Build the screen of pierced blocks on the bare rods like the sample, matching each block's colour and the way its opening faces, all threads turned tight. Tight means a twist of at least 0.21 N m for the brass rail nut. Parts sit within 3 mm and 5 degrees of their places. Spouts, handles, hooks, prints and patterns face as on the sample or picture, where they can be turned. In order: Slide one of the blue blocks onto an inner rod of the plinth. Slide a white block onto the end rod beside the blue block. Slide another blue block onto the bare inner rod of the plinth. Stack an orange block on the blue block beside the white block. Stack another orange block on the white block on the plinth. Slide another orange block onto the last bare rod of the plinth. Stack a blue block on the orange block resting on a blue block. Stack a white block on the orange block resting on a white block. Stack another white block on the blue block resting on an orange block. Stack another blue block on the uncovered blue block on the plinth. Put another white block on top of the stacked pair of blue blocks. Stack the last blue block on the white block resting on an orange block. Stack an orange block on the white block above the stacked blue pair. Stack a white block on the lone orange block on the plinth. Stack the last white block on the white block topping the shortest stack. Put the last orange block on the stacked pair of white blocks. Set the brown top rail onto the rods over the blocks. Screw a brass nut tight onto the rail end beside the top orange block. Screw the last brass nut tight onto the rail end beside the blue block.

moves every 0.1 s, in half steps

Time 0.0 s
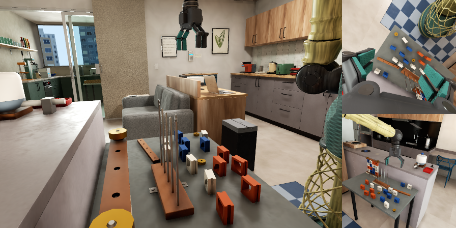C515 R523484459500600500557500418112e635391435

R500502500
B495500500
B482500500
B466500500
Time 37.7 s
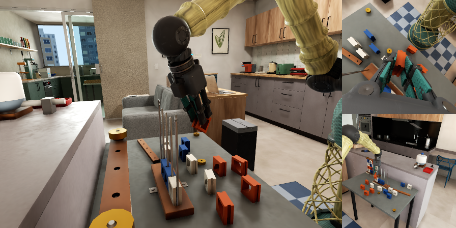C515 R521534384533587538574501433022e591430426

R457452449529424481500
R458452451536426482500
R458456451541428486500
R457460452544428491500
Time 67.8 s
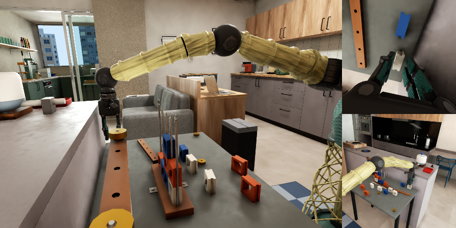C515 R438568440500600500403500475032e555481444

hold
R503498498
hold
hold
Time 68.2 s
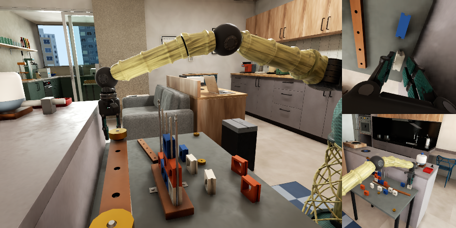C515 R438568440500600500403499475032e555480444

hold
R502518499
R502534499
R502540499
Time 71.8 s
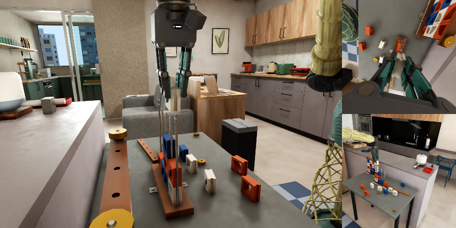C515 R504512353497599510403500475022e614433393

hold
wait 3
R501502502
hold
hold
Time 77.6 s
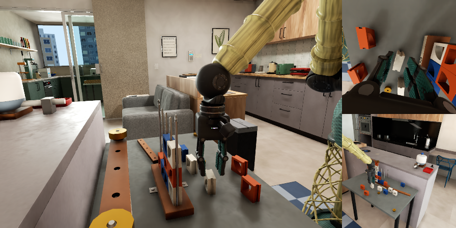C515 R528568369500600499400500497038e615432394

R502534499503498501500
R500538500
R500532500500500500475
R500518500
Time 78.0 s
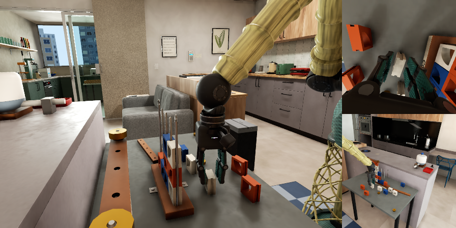C515 R528575369500600500400500496038e612436392

hold
hold
R502498499
R502484499
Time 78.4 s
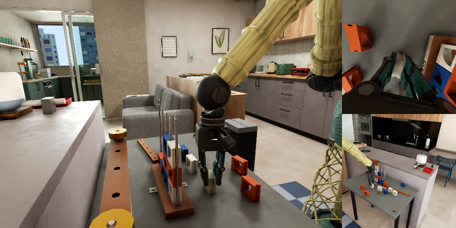C515 R528576369500600500400500496022e612436393

R500462500
R497432499500496500500
R492406498500492500500e525448539
R480388499502488499500e515444557
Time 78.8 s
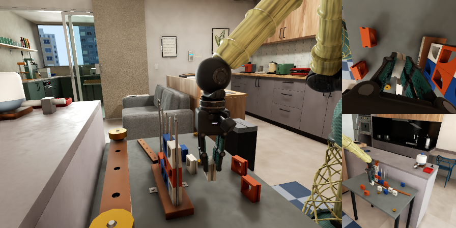C515 R527562369499600500400499493022e616429397

R469382501502486499500e510452553
R457386499502484499500
R446388497500484500500
R440392496500488500500
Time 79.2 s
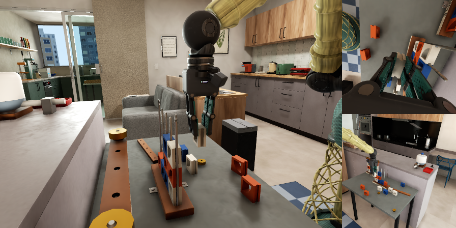C515 R520540369500600501401500483022e617422406

R438396497498490501500
R438416493500492500500
R437440488500494500500
R449474488
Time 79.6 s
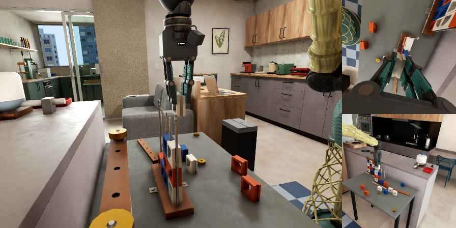C515 R505517367500600501403500476022e611423410

R465498490498498501500
R484506494
hold
R502502499500500500500
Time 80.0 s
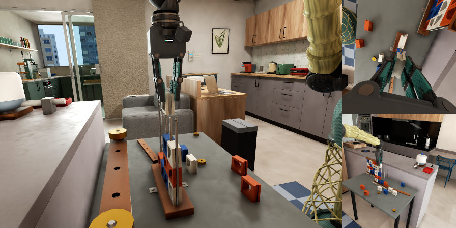C515 R500517366499600500403499475022e607426410

R502502499
hold
R500506500
R502508499
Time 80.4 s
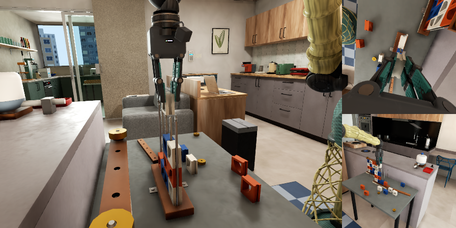C515 R500517366500600500403500475022e607426410

R502512499
R502516499
R500530500
R500544500
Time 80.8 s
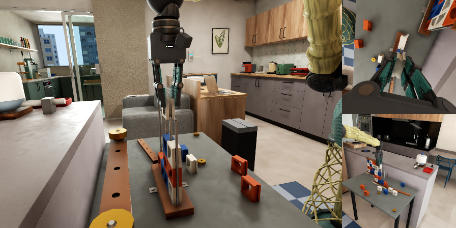C515 R500521366500600500403500475022e606427409

R499558498
R500560500
R502546499
R502526499500500500516
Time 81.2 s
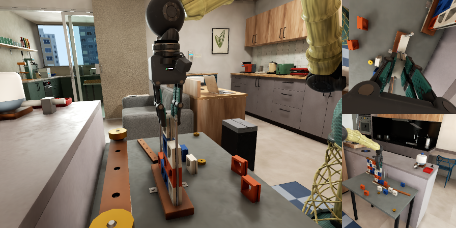C515 R500533366500600500403500475022e604430407

R502510499
hold
hold
R501498502
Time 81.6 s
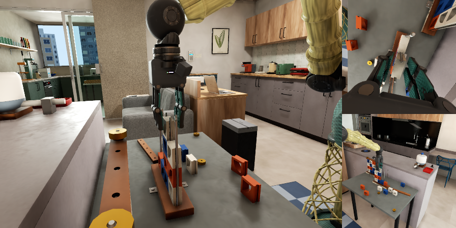C515 R500534366500600500403500475038e603431407

R501482502
R500462500
R500442500
R498434501
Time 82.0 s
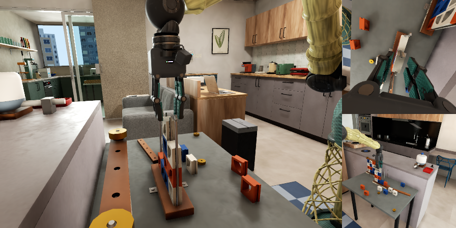C515 R500526366500600500403500475038e605428408

R489450509496500498500
R478474521491500497500
R458498542482500495500
R442512557474498493500
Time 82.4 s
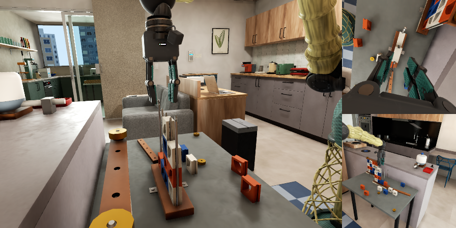C515 R495519370502600493403500475038e601427416

R432524568468500492500
R428534573464500492500
R431544573463500491500
R435550573463500491500
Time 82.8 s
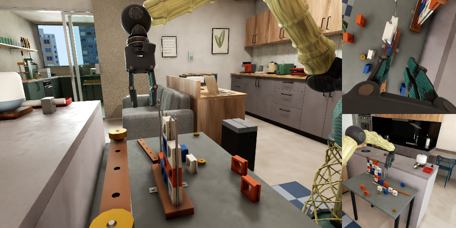C515 R480525386508595469403500474038e583432439

R440556570460500490500
R444560568460500490500
R445562566463500491500
R445564566463500491500
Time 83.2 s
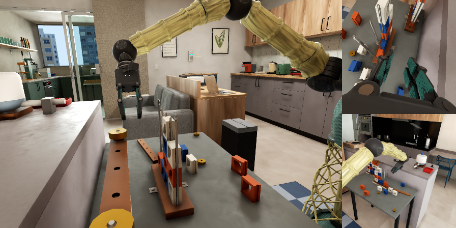C515 R468537400515581444403500474038e567448463

R445564566463500491500
R446562568463500491500
R447564565466500491500
R449564564467502493500
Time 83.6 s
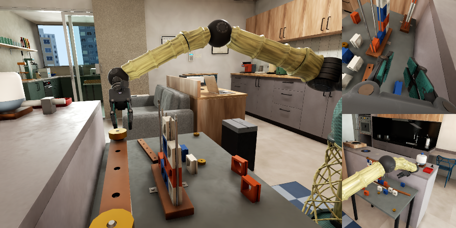C515 R457549414520565427404500474038e554473479

R453564557471502492500
R459564548477502494500
R473556525484500498500
R485540507493500500500
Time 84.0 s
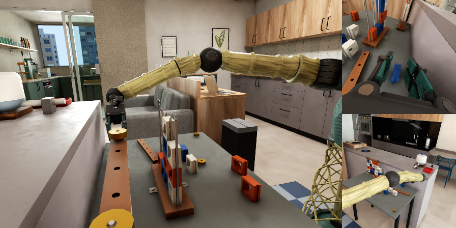C515 R447564426523548415403500474038e548499483

R496518498497500499500
hold
hold
hold
